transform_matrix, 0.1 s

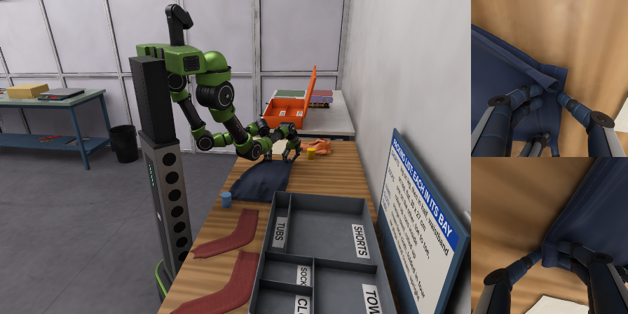R 655 -35 20, -9 15 -98, -98 15 11, 23, tips 0 -21 145, 12 20 146, -12 20 146. L 568 53 20, 1 -20 -98, 75 65 -12, 21, tips 0 20 145, 12 -17 146, -12 -18 147. Base. Camera -476 -1319 849, 46 78 -42, 85 -52 -5
right matrix: -0.162 -0.983 -0.088 0.655 -0.977 0.147 0.155 -0.035 -0.139 0.111 -0.984 0.020; gripper: 0.023; thumb: 0.000 -0.021 0.145; index: 0.012 0.020 0.146; middle: -0.012 0.020 0.146
left matrix: -0.657 0.754 0.013 0.568 0.738 0.646 -0.195 0.053 -0.156 -0.119 -0.981 0.020; gripper: 0.021; thumb: 0.000 0.020 0.145; index: 0.012 -0.017 0.146; middle: -0.012 -0.018 0.147
base: 0.000 0.000 0.000

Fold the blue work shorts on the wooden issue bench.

right matrix: -0.162 -0.982 -0.101 0.652 -0.977 0.145 0.154 -0.034 -0.136 0.124 -0.983 0.018; gripper: 0.016; thumb: 0.000 -0.016 0.146; index: 0.012 0.017 0.147; middle: -0.012 0.016 0.147
left matrix: -0.658 0.753 0.007 0.565 0.737 0.645 -0.202 0.052 -0.157 -0.128 -0.979 0.017; gripper: 0.002; thumb: 0.000 0.016 0.145; index: 0.012 -0.015 0.147; middle: -0.012 -0.013 0.147
